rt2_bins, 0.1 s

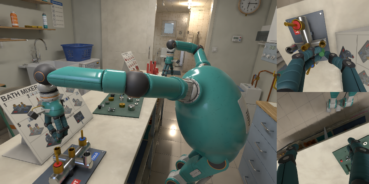R 345 -239 201, 0 -1 -100, 4 100 -1, 126, tips 0 -75 146, 12 74 147, -12 74 147. L 374 697 125, -6 -2 -100, 99 9 -6, 5, tips 0 12 145, 12 -11 146, -12 -11 146. Base. Camera -169 1000 501, 51 -80 -33, -84 -55 5

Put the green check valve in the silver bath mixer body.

0 128 128 128 128 128 128 0 128 128 128 128 128 128 128 128 128 127 130 122 127 128 128 255 128 128 128 128 128 128 128 128 128 128 128 128
